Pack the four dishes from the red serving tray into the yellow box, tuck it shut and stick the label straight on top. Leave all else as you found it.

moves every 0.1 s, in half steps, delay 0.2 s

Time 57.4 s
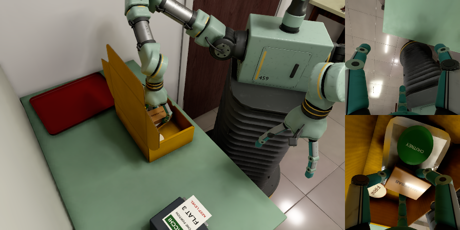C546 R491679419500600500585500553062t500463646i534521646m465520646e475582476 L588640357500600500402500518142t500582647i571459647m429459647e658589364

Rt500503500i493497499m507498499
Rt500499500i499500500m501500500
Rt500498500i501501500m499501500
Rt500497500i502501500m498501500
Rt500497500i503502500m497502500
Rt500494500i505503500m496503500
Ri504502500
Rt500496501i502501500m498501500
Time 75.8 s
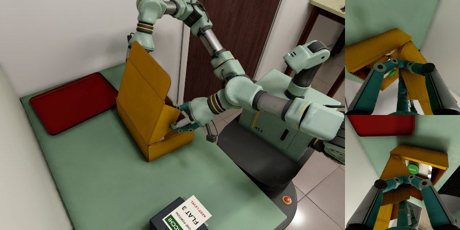C546 R474651446478582446596528504000t500496646i506504646m489507647e530632528 L509658389422563503461456419002t500509644i507501644m491495646e604603340

R522544509485496526500 L515544510489508523500e478520500
R519536507488496521500 L510536507489508519500e478518500
R512524503493496514500 L507524503492506512500m520511486e482514500
R508512502 Le487510498
L504506502499502502500
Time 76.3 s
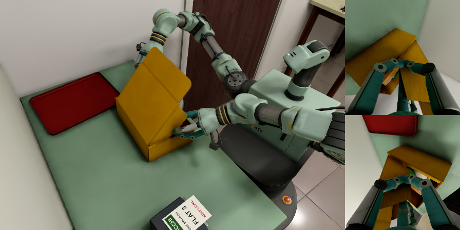C546 R478659449464568436588547500000t500496646i506504646m489508647e538646538 L512666390412548501467442426002t500509644i507501644m490495647e601605340

hold
hold
hold
Rt500514491i482489487
Rt500501496i494496494m509493492
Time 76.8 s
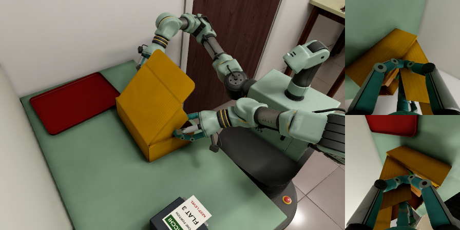C546 R479660449463567436587549500000t500495646i506504646m489508647e539647539 L512667390411546501468440426002t500509644i506501643m490495647e601606340

Rt500477501i517510501m487506499
Rt500460501i533519502m471516500
R502496501t500463502i536522502m467518501
Rt500476500i526516500m478513501
Rt500491499i511507499m491505499
Ri503502500
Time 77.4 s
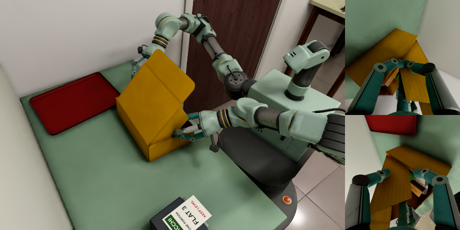C546 R479661449464567435587548501074t500455647i539522647m461523647e539647539 L512667391411546501468440427002t500509644i506501643m490495647e601606340

hold
R504496502i499499500
R508492506
R522480515
R536466526
R551444542502504496500
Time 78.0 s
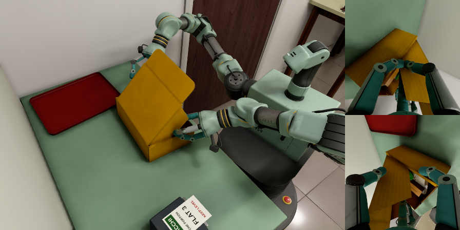C546 R480660450464567435587549501080t500452646i542524647m459524646e540647539 L512667391411546501468440427002t500509644i506501643m490495647e601606340

R561424554504508491500
R565400563511518481500
R564382560518526473500
R559368530525534467500
R551362491528540465500e528330409
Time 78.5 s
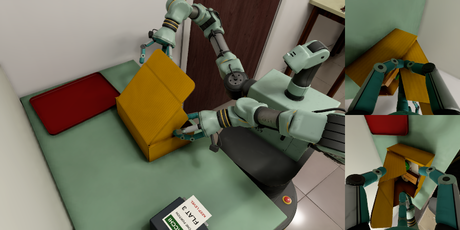C546 R491644461464574443591541495080t500452646i542524647m459524646e553635540 L512667391411546501468440427002t500509644i506501643m490495647e601606340

R539368443531544464500e488332377
R527380407531546464500e459350356
R517410377526544468500e439376346
R510440360522538473500e427406347
R504468353518532477500e415436355
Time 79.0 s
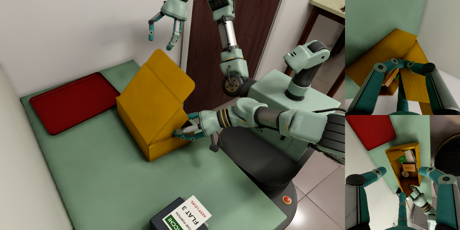C546 R499618452472592471594520472080t500452646i542524647m459524646e553601515 L512667391411546501468440427002t500509644i506501643m490495647e601606340

R501486356514528480500e409460363
R503502364511524486500e410482379
R507516379507518490500e414500398
R517534406502512496500e419520437
R525550434497506501500e431532473
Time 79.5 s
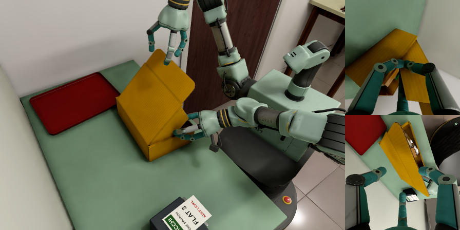C546 R500615422481597488589512455080t500452646i542524647m459524646e535592486 L512667391411546501468440427002t500509644i506501643m490495647e600606341

R531562468495502506500e445538509
R531566491493500510500
R526568501492500512500i501501500
R516572503489500513500
R503574499490500515500i504504501
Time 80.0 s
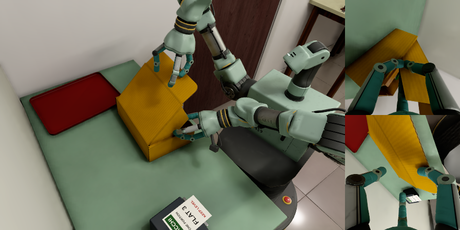C546 R505628414476596486587514452077t500452646i538521646m459524646e525599487 L512667391411546501467440427002t500509644i506501643m491494647e600606341

R490572493490500515500i505505501
R482560487491500514500i506505502
R478544485492500512500e468532507
R488520492495500506500i505505502
R502498501500498500500
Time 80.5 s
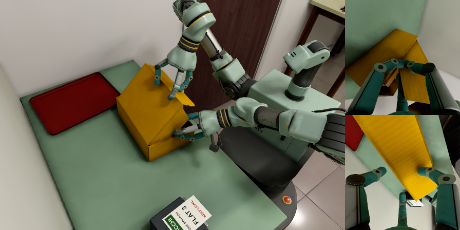C546 R503641413467592480585519451080t500452646i542524646m459524646e518606491 L512667391412547501467440427002t500509644i506501643m491494647e600606341

R513478506503498495500
R518468509505500494500i499500500
R517466510505500494500i498499500
R514468509505500494500i497499500
R509478504i496498500
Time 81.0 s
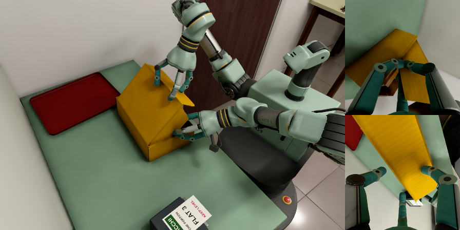C546 R505638414470594481586517452083t500452646i545527647m459524646e519605491 L512667391411546501468440427002t500509644i506501643m491494647e600606341

hold
R504494500i497497499
Ri497497499
hold
hold
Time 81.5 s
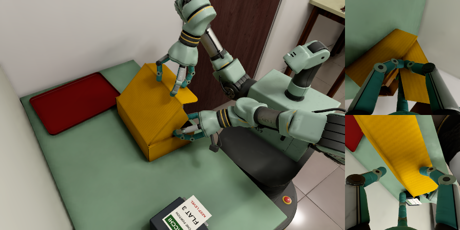C546 R506635414472594482586516452080t500452646i542524646m459524646e521603490 L512667391411546501468440427002t500509644i506501643m491494647e600606341

L502496501i485505490
L502492501t500492496i489503494m516509489
L505486503t500501499i500496499m504503495
Ri500499501 L513482506t500509502i509491503m494497499
R502498501i500500501 L532482516t500510502i511490503m492496499e517482506
Ri501500501 L554486517500502500500i510490503m492496500e526478506
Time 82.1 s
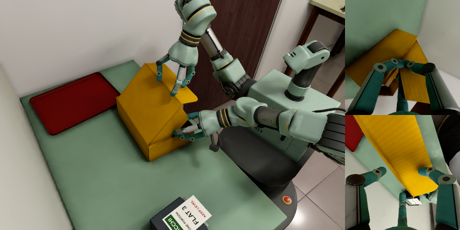C546 R506635414472594482586516452079t500452646i540523646m459524646e521603490 L512666391412547501467440427004t500510644i508500643m490493646e601605341

L562490492500506496500t500504501i507493502e544482477
L552492456500508491500i505494502m498499501e558496444
Ri502501500 L510490425503512488500i501498501e555516422
L467492413503514488500i499501500e537528427
L434494420504518487500m501501500e514530449
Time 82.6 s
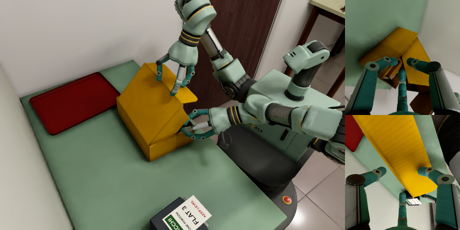C546 R506635415472594482586516452079t500452646i540523647m459524646e521603490 L521664389413549504463441428026t500520647i519488647m482489646e611602335

L421496433504520487500e495524473
L421494447506522487500e481526484
Ri501501500 L427494458505522489500e472534484
L432492465507522490500e461552475
L436494471507522490500e451578463
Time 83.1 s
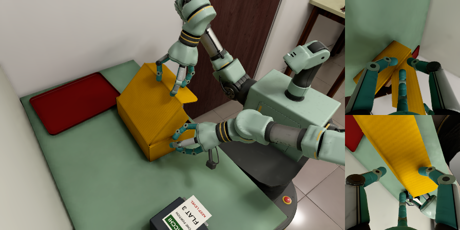C546 R506635414472594482586516452079t500452646i541524646m459524646e521603491 L508664374420558518448448432024t500520647i518489647m483490647e610608327

Ri502501501 L433498477506524487500e436606458
L426508484507528486500e412630471
L415516488509532482500
Ri502502500 L411532501509534482500
L411546519508532484500
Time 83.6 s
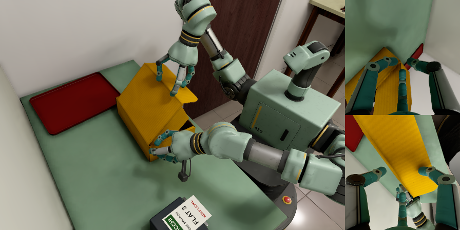C546 R506635414472594482586517452080t500452646i542524647m459524646e521603491 L492664369430564533432457440024t500520647i518489647m483490647e596629321

L426552533508526488500
L449548537507518490500
L472536535506510492500
Ri501500500 L490524535504504491500
R499506497503500495500i501500500 L500516533504502491500
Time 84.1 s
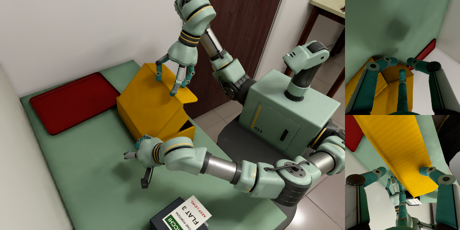C546 R506635414472594482586516452080t500452646i542525647m459524646e521603491 L476675374447568550417470453024t500520647i518489647m483490647e577644336

R494518495508502488500 L505510531505500489500
R486530491511502481500 L506508525
R482538487512502479500 L505504513503500495500
R482544487510500483500
R484546488i498499500 Lm500497500
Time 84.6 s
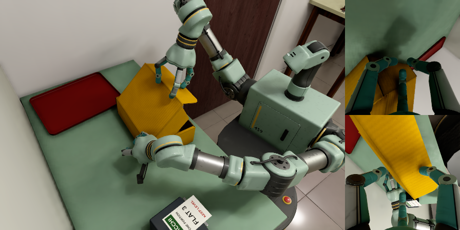C546 R505639414479597487587512452081t500452646i543525647m459524646e519603487 L476678380452570553415477453024t500520647i518489647m483492646e574646340

R488548492500500500500
R493548497495500506500i496498500e471532508
R500548500492500512500i494498500e473534518 Lm499496501
R505544503490500515500e478534523 Lm499495501
R507534503490500515500i493496500
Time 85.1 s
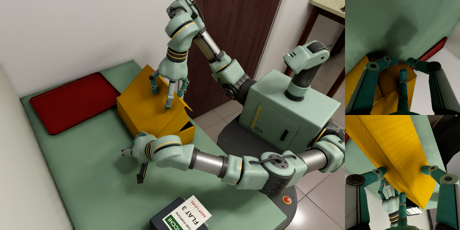C546 R502648412484598490588509453083t500452646i546526646m459524646e514608486 L476678380452570554415478453023t500520647i518489647m483493646e574646341

Ri492496500 Lm499494502
Rt500504500i494497500m505498500
Rt500507500i491495500m509496500
Lm499494501
hold
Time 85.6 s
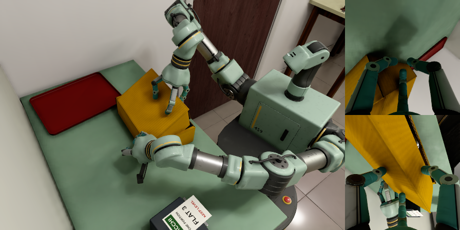C546 R503654412478596486587513452082t500453646i546526646m458523646e512611489 L476678380452570554415478453024t500520647i518489647m482491647e573646341

Lm500494500
R500502500t500501500i493496500m504499500
R501510498i494497500m502500500 Lm500494500
R501518498498500504500t500499500i495498500m501501500
R505524503494500513500i496498500 Lm500493501
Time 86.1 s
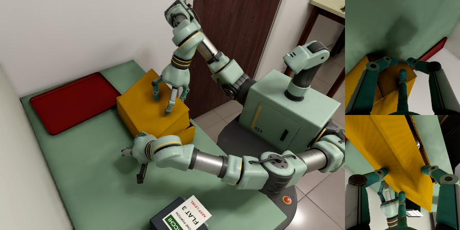C546 R503654412477596485587513452079t500456647i547527647m461521646e512611490 L476678380452570554415478452024t500520647i518489647m483491646e573646341

R514526507488500521500t500498500m500502500 Lm499493501
R523522513482500527500m500502500
R528518516483500525500i495497500
R530516517490500515500t500499500m500502500
R528522516503500499500i495498500m501501500 L504490502
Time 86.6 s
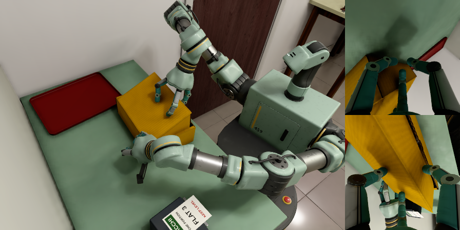C546 R505659414465591478584520451082t500454647i548527646m460521646e512615495 L476678380453570554415479452025t500520647i518489647m483490647e573646341

R523534513514500480500t500502500i494498500m503500500 L503474495
R518542509520500468500t500503500i493497500m505500500 L510450485492498498500m500499500
R513542506520500468500m504500500 L532424475478494490500m500504500
R509536504514500476500t500501499m502501500e475516479 L555410473463492480500m500505500
R505534503509500486500 L574402471455490474500
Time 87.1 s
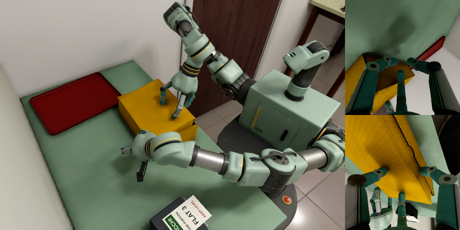C546 R510665417476596485586514452074t500455647i539522645m460521646e511616494 L477672379454573550415478453026t500520647i518489647m482485647e574641343

R504524502505498494500t500503500m504500500 L575410474454490471500
R504512502t500497501i501501501m499504501 L566426478461492475500
Rm498505501 L549448486471494482500
R502508501t500496500 L529472492
R502508501502500496500m499507501
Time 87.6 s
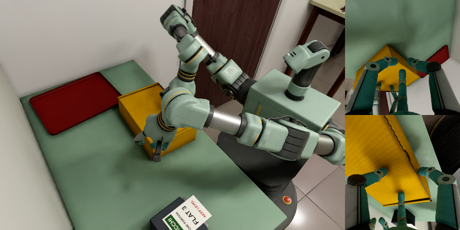C546 R510669417481597488587511453077t500455646i541524647m459520646e508617492 L491655373466591523414480454025t500520647i518490647m482489647e578622355

Rt500496500
Rm499508502
Rt500496501m499509502
R502508501503500499500
Rm499509501
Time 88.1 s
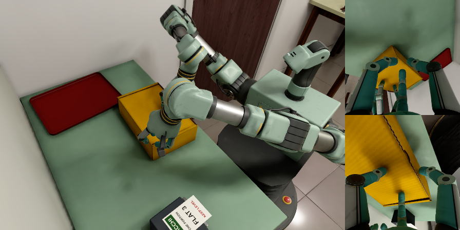C546 R510669417482598488587510453080t500452646i542524647m458522646e508618493 L492654372468592521414480454025t500520647i518490647m482490647e579621356

hold
L503500499
Rt500499500
hold
Rm500504501
Rt500500501
hold
Rt500498501i502501500m498503502
R500500500t500498500m498502501
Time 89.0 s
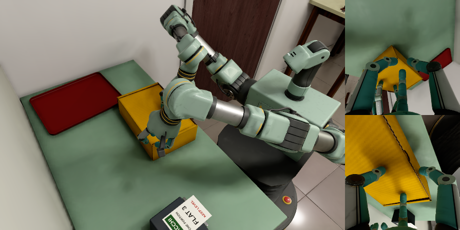C546 R510669417482597487587510453083t500450647i542524647m458527646e508618493 L492654372468592521414480454025t500520647i518490647m482490647e578621356

R500488500
R500468500m498501501
R503448499m498499501
R504442500t500501500m500497500
R504452500m501496499
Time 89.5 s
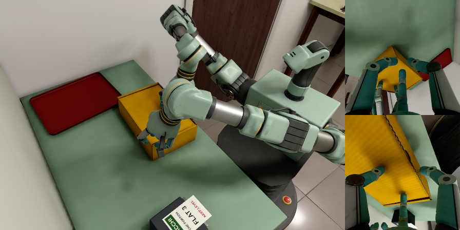C546 R510667417483598489588510453087t500449647i543525647m455529647e510616492 L492655372468592521414480454025t500520647i518490647m482490647e579621356

R503470499
R503484499
hold
hold
hold
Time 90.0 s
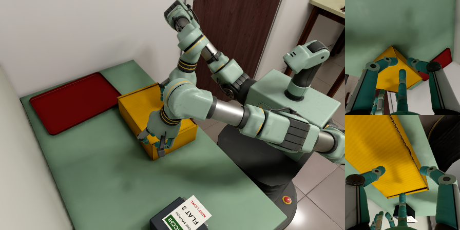C546 R510660417482598489588510453085t500449647i543525647m456525647e512612492 L492654372468592521414480454025t500520647i518490647m482490647e579621356

B498499502
B493493511
B484485526
B475476541
R503496508 B467468553
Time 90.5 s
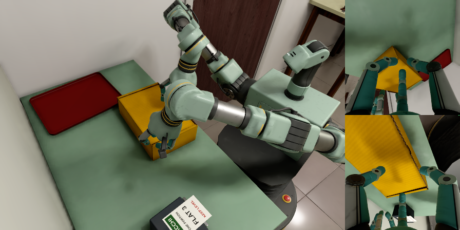C546 R511659416483598489589511456085t500449647i543525647m456525647e510613493 L494655371467592520415480451025t500520647i518490647m482490647e581621359

B462462563
B459458569
B457456572
B457457572
B460459569
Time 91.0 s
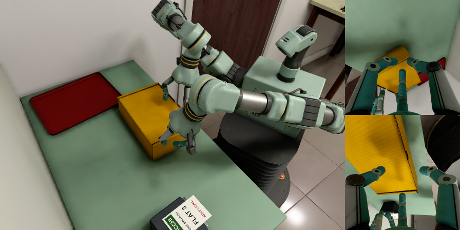C546 R514659421486598485597510478085t500449647i543525647m456525647e496613494 L509654373463592511429480432025t500520647i518490647m482490647e596621380

B464464561
B470470550
B477478537
B486487523
hold
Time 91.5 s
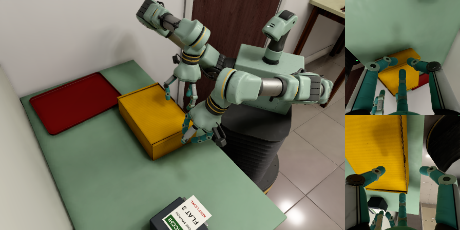C546 R516659424490598482599510499085t500449647i543525647m456525647e484612491 L521654376462592503445480419025t500520647i518490647m482490647e605621401

L505498498500500500500
L504498500
hold
hold
hold
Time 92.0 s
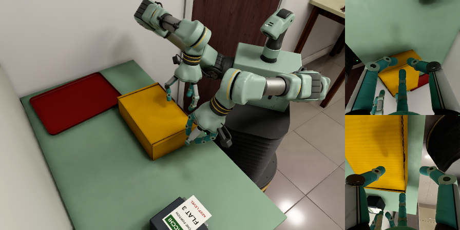C546 R517659424490598482599510500085t500449647i543525647m456525647e483612491 L522655375462592503446480418025t500520647i518490647m482490647e606621403

hold
hold
R490496502502496501500t500506500i495497500m505497500 L511506487498502504500t500501500i501500500
R473494505502490501500t500512500i490494500m510494500 L519514474495504506500
R454492504504486502500t500512500i490494500m510494500 L530524452488508516500
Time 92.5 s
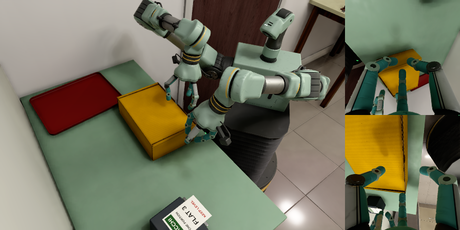C546 R516659424490598482599511501083t500451647i543525647m457525647e483613491 L522655376462592503446480418025t500520647i518490647m482490647e606621403

R442492505505480503500t500512500i489494500m511494500 L538532439481514526500
R426492506507476503500t500513500i489493500m511494500 L543538430473520538500
R414490507510472503500t500513500i489493500m511494500 L546540427467526551500
R401488508512468503500t500507500i490494500m510494500e489518519 L544540428461530559500
R395488510511466505500t500506499i494497499m505497499e491514514 L542538431458534564500
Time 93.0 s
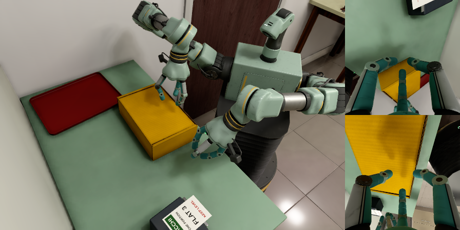C546 R503658425491598485598511516045t500471647i527515647m473516647e480616496 L529662362444583494444457429026t500521647i518489647m482490647e629624386

R394488509511464505500t500502499i498499499m501499499e496508509 L539538432455536565500
R394488509511464505500t500507498i494496497m506497498e500500504 L537538429455536565500
R398488509511466505500t500501500i499499500m502499500e505494498 L531538422457532561500
R404488509511468505500t500504499i494497498m505497498e506490492 L521540410462528555500
R419490507509474504500t500498501i501501501m499500501 L509536411471520542500
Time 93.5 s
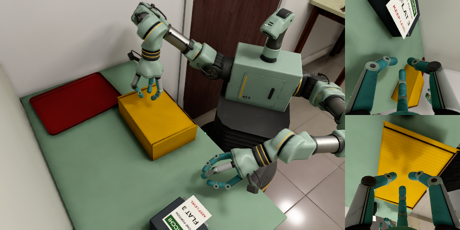C546 R480656426492599491591511541027t500479646i519510645m481511646e479618499 L536670347412546492459416463026t500521647i519490647m482490647e655649371

R439492506507480503500 L497526428482510527500
R462494506505486504500 L490512455
R482494505 L494502480496502505500
L498498495
hold
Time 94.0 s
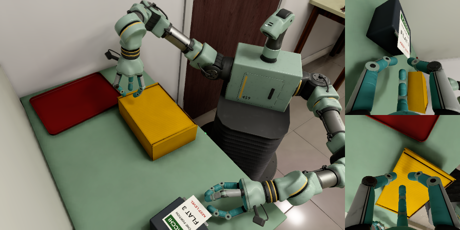C546 R467655427491599494584510554030t500477647i519511646m480511646e480616498 L536675333404528495474406478026t500521647i519489647m482490647e653670369

L502498501
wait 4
R503496499 L501494503
hold
hold
L504496502
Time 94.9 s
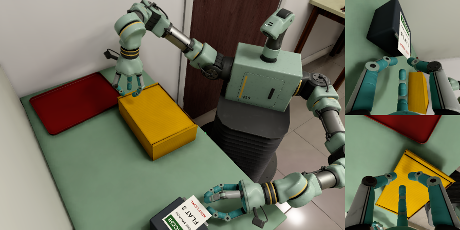C546 R467655427491599494583511554030t500477647i519511646m480511646e480616498 L535674333404528496474406478026t500521647i519489647m482490647e653670369

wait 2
L495496496
L487496489
L480496486
L477496484
L478496485
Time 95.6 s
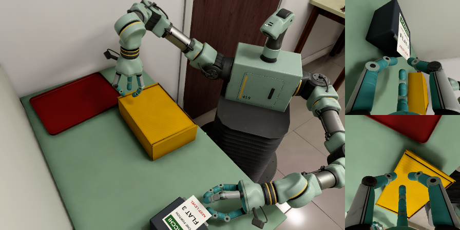C546 R467655427491599494583511554030t500477647i519511646m480511646e480616498 L534674331404528496474406478026t500521647i519489647m482490647e650670369

L480496486
L489496490
hold
hold
hold
